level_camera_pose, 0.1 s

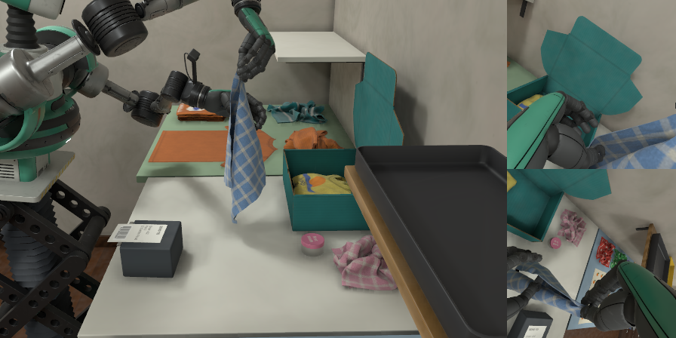R -22 223 1047, -46 83 -33, 85 30 -43, 0, tips 15 37 125, 21 51 126, 5 51 126, -13 47 122, -28 48 109. L 2 340 1094, 59 37 -71, -77 -1 -64, 26, tips 15 -26 125, 21 -68 126, 4 -67 125, -12 -68 122, -27 -70 110. Base. Camera 1418, 0 40 92, 100 0 0
R495556512454583467585530457000t500500500i500500500m500500500r500500500l500500500 L501585523559537429423499436026t500500500i500500500m500500500r500500500l500500500 B500500500

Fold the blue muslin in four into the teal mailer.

Rt506542477i497475488m500488493l500501500 L500588525t500500499i500500499m500499500
